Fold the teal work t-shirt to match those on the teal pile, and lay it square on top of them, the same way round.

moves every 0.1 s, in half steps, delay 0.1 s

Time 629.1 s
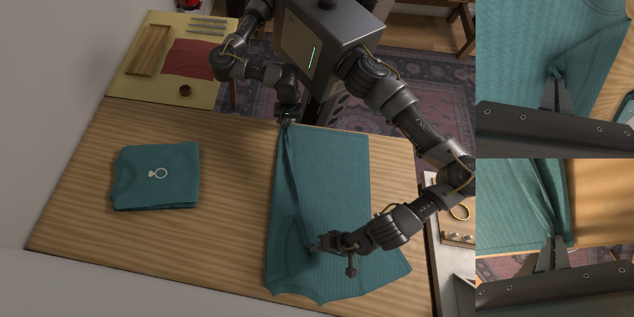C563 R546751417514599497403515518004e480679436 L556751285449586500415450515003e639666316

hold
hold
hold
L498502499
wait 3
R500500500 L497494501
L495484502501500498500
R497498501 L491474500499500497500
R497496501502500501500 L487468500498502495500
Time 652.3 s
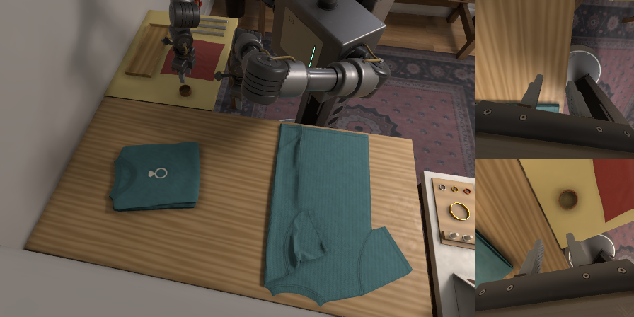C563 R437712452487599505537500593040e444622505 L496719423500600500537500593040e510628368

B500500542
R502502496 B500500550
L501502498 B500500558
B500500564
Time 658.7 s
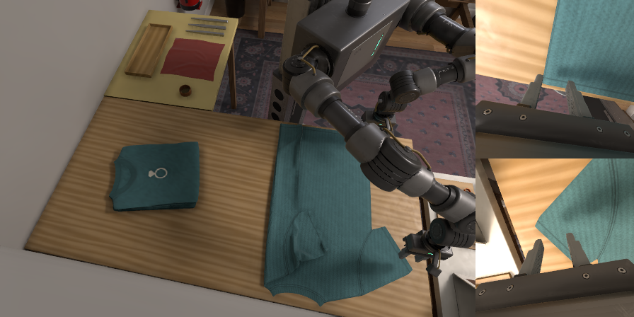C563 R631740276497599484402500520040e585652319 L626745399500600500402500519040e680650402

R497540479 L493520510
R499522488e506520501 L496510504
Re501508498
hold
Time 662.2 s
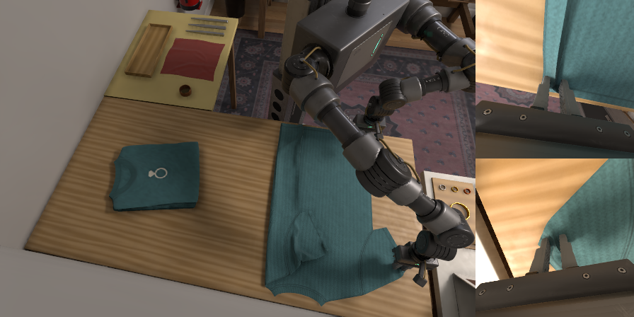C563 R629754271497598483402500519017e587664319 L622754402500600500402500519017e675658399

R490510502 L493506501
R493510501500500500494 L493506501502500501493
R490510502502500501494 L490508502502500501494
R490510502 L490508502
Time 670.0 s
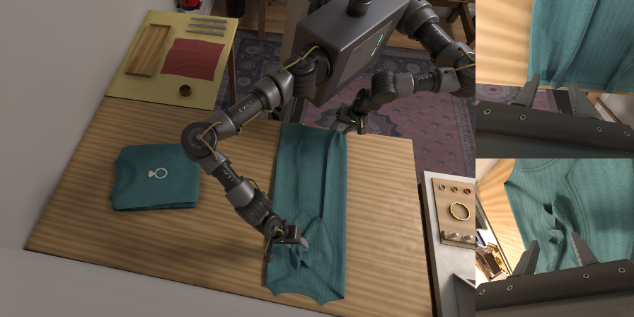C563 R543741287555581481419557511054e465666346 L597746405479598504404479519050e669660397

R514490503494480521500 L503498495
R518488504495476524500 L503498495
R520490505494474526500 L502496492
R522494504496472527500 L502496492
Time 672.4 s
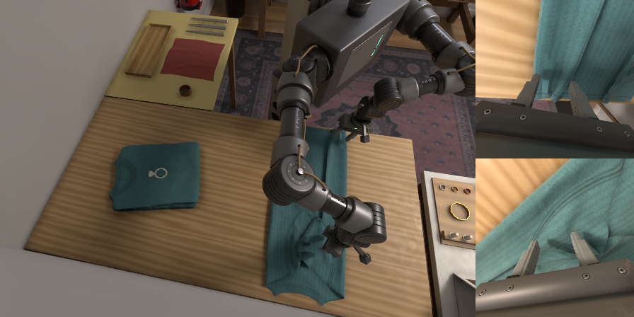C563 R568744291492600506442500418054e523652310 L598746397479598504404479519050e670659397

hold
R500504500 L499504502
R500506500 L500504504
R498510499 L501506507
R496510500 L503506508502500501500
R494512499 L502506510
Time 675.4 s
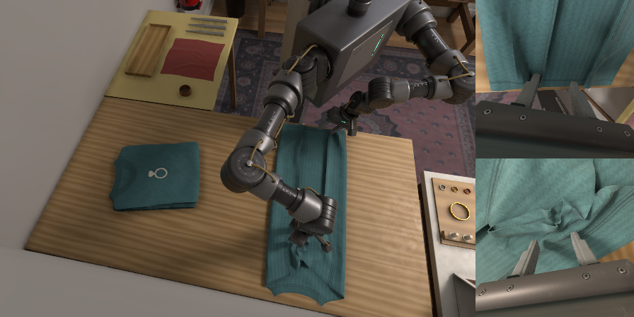C563 R543748299497600504442501418054e495657320 L584747408462592508409462518050e669669397

R479502507499500497500 L483500503502500505500
R481502506499500497500 L486500502502500505500
R484502505499500497500 L487500503502500505500
R487502504 L490500502
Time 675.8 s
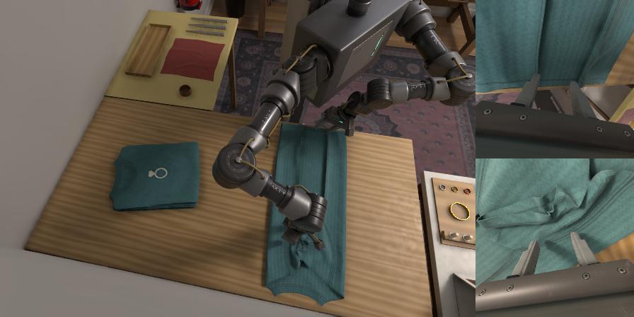C563 R538748300499600503442502418054e489658323 L580747409459591509411458518050e668671397

R489502504501500498500 L491500500500500504500
R492502503 L491500500
R492502503 L494502499501500503500
R495502502498500499500
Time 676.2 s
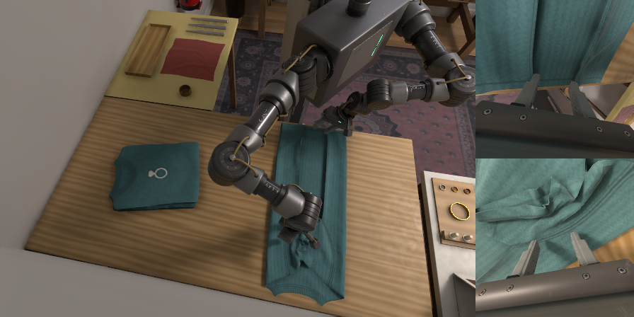C563 R536748301500600503442503418054e486659325 L578746409456589509412455518050e669673398

hold
hold
hold
R505492498501500503500 L505498498
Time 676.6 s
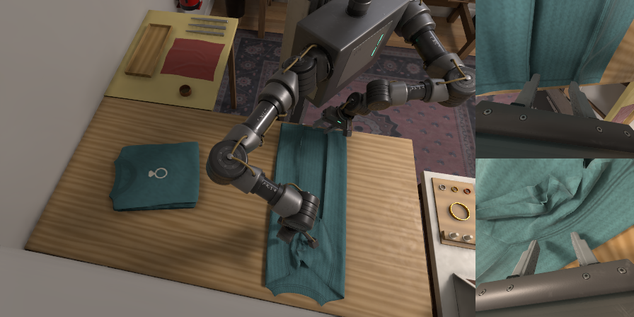C563 R535748301501600503442503418054e485659326 L578746409456589509412455517050e668673397

R511482496503502504500 L510492498499498497500
R521474493502502505500 L515486496500498496500
R527476491504502506500 L518484496498498495500
R540484487502502505500 L523482494499498493500
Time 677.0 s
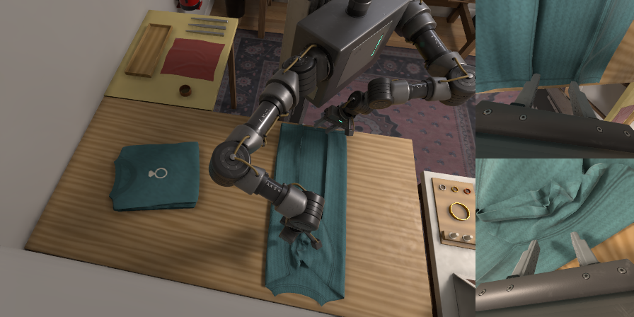C563 R537745300499600504442502419054e488658324 L579745408457590509412456517050e669671397

R551494483502504505500e559474467 L527478491500496491500
R563500482502504505500 L532474489501494489500
R568502480501504507500 L537474489499494488500
R570504481 L539478488499494488500
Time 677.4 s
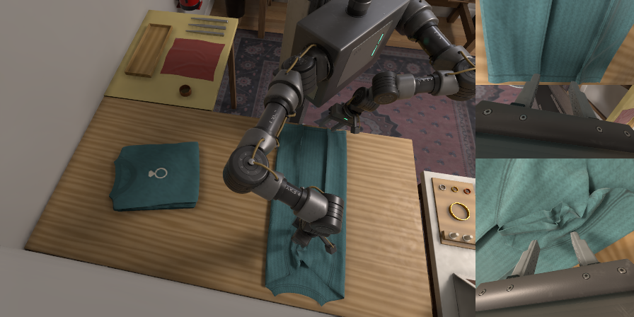C563 R546743297495600505440501420054e499654318 L585740406462592508409461515050e671663397

R565502481499502502500 L538480487499494488500
R555502485499502502500 L538482486501492489500
R541506489 L538480486501492489500
R530522493 L540482487501492489500
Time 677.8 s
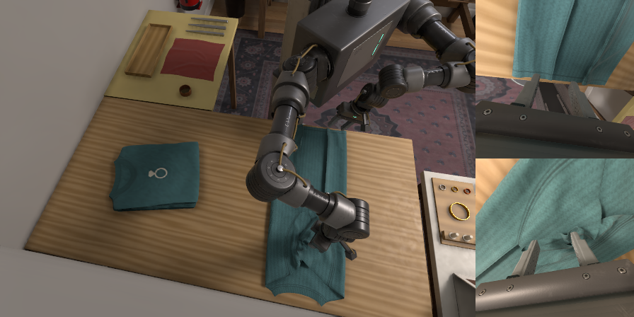C563 R558743294493600506439500421054e514652312 L592736404468595506406468511050e673656398

R521536493 L542482487500490487500
R513542496 L540484487502490487500
R506536496 L541484485501488489500
R499522502 L542484483501488489500
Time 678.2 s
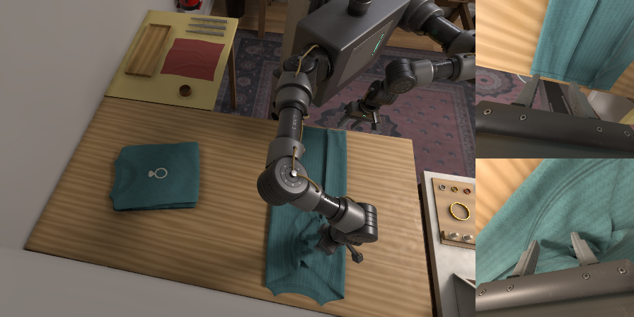C563 R564748292492600505438499421054e520655310 L601731401477597504403477504050e676649400

R494508504 L543486486499488488500
R487502507 L542488483499486488500
R482502509 L542488483501486489500
R479502510 L545490482501486489500
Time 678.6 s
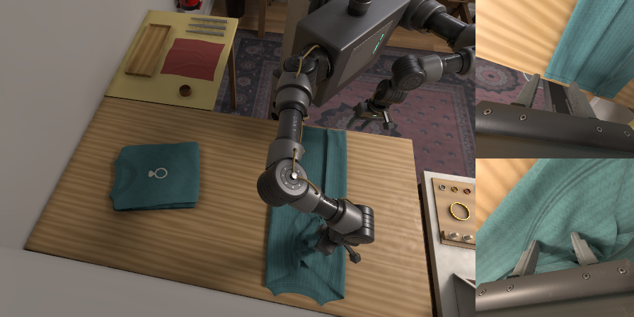C563 R563751293492600505438499421054e519656311 L609728398484599503401484495050e679643402

R478502509 L544490484499484488500
R479502510 L541494485499484488500
R479502510 L536496487500486491500
R479502510e479490507 L531498487499488493500e505474512
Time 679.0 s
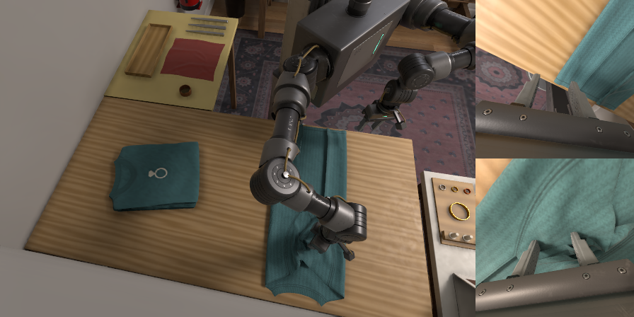C563 R559751295492600505438499421054e515657312 L618725395491600501402491484050e681639405

R479502510 L528498489499490493500
R483500507 L522500491500492496500
R488502505 L516500495499494497500e500476509
R495502502 L508502497
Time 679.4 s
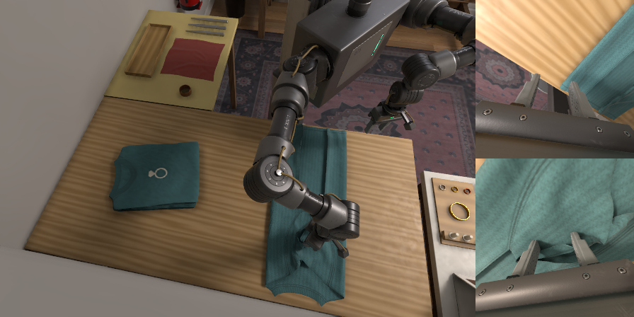C563 R555751296492600505438499421054e511656313 L623725392495600501403496477050e682636406

L504502500
hold
hold
L500502500
hold
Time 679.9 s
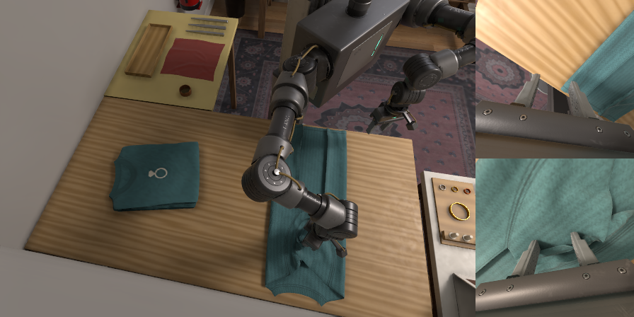C563 R554751297492600505438499421054e510656313 L625725392496600500403496476050e682634407

R498502504
R494502504
R490502506
R485500508
R481500511
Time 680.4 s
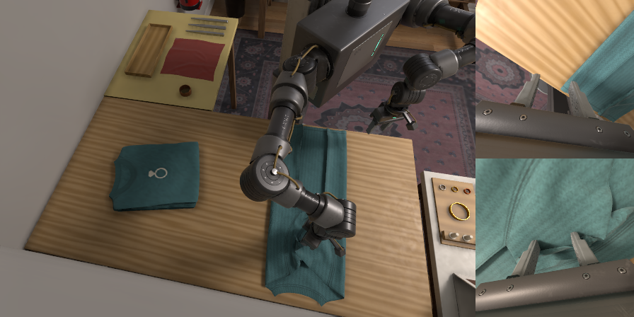C563 R553751297492600505438499421054e509656314 L625725392496600500403496476050e682634407

R479500512499500497500
R479500512
R477500511
R477500511501500498500
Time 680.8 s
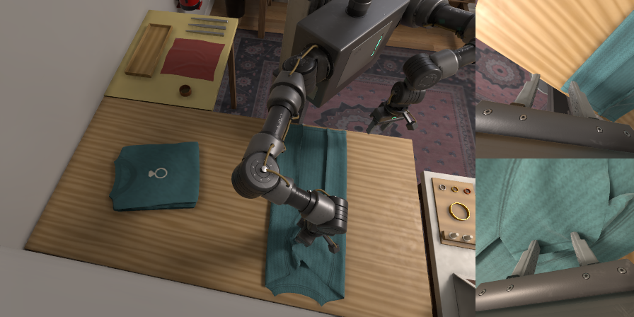C563 R549750300493600505438500421054e503657316 L625725392496600500403496476050e682634407

R477502511
R475502510499500497500
R476502508499500497500
R476500508500500496500
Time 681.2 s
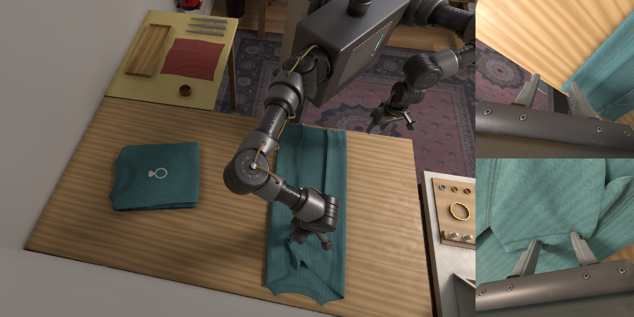C563 R544750301495600505438500421054e498657318 L625725392496600500403496476050e682634407

R477500511500500496500
R475500510498500495500
R476502508
R479502507500500496500
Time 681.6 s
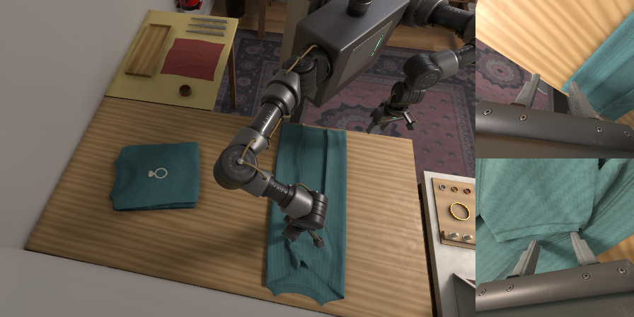C563 R539750303497600504438502421054e490659322 L625725392496600500403496476050e682634407

R481502506500500496500
R484502505
R488502505
hold
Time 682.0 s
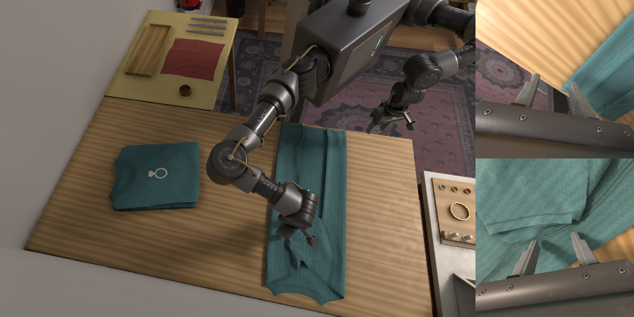C563 R535750304500600504438503421054e485660326 L625725392496600500403496476050e682634407

hold
R500502500
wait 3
R504494502498502495488 L504502502501496498493
R508484502496504489500 L509500504501490498500
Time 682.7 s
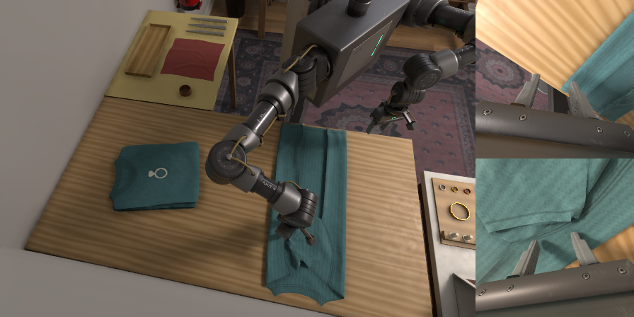C563 R535750305500600504438503421054e484660327 L625725392496600500403496476050e682634407

R512474504494508486500 L512500508500486500500
R518468504493510483500 L515498510500484500500
R524464510494512481500 L519498512500480500500
R530460511496516480500 L524498514501476498500
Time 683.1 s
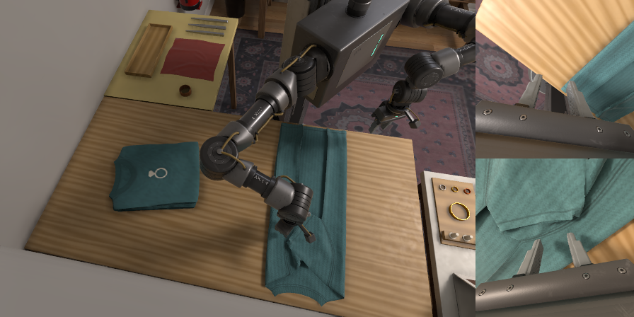C563 R537745305509600500435506424042e479661331 L627724393496600500405497468043e684634408

R538458514497520483500 L526498515501472498500
R545456518499522488500 L530496517503470499500
R555458525503524495500 L531496518503468499500
R565460530505528498500 L533496519501466498500
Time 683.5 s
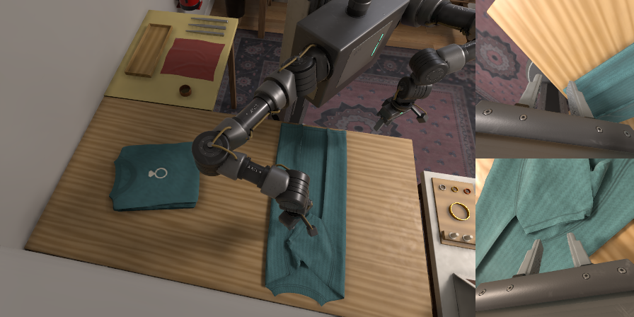C563 R543737307520598496428512431042e475661334 L631723396497600500411498454043e689633411

R575462537506532501500 L531496518501466498500
R581464543508534502500e568450449 L531496518500466500500
R588466548508534502500 L530496520500466500500
R589470551509536504500 L532496521501466498500
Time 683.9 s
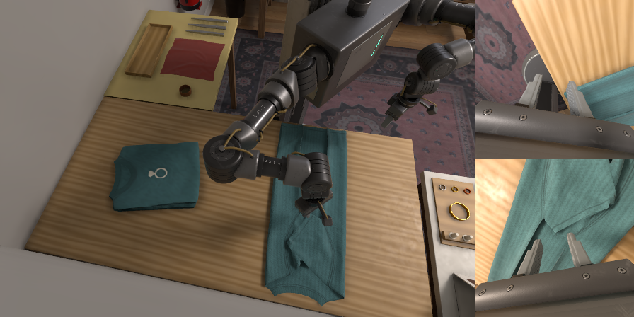C563 R558728315519598496415515450042e485655326 L638722400498600500427499432043e694633415

R588474557509536504500e609434452 L532496521501466498500
R585478558509538504500e613426462 L533496519501466498500e524480528
R579482557507536504500e610432472 L531496518501466498500e521468530
R573486559507536504500e614442478 L530496520501466498500e514456534
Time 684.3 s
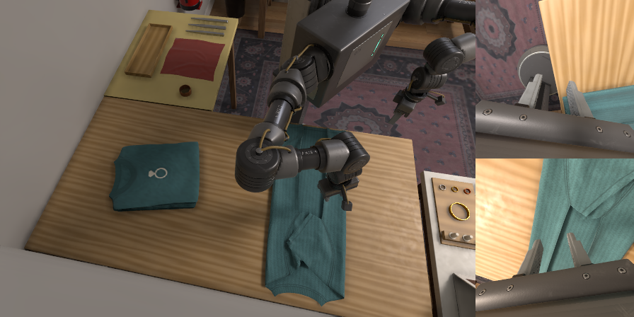C563 R575722326515599497405514473042e507643316 L644721404498600500445499417043e700631420

R568488561507534504500e612450486 L530496520500468500500e515464537
R567490563507534504500e614450496 L531496518500468500500
R567492563506534505500e617456503 L531496518501466498500
R568492565505534507500e621456509 L533496519501466498500
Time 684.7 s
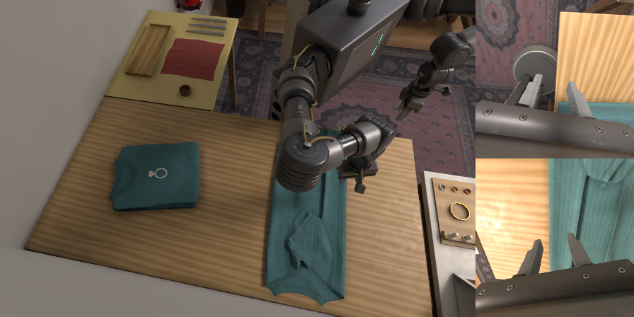C563 R589719338512599498401512497042e530633313 L650719407499600500465500406043e703626426

R562492564505534507500 L531496518501468498500
R557494564504532506500 L529496519500468500500
R552496562504530506500 L525496517500470500500
R546498556504526506500 L524496514501474498500
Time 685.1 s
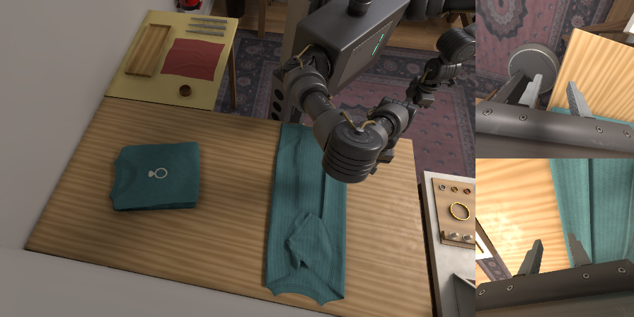C563 R602717351506600498402506521042e555626316 L657718411500600500488500401043e708625432

R539500548502522505500 L521498512501478498500
R530502542503520504500 L517498511501482498500
R523502534503516504500 L513500509500486500500
R519502525501512503500 L511500505500488500500
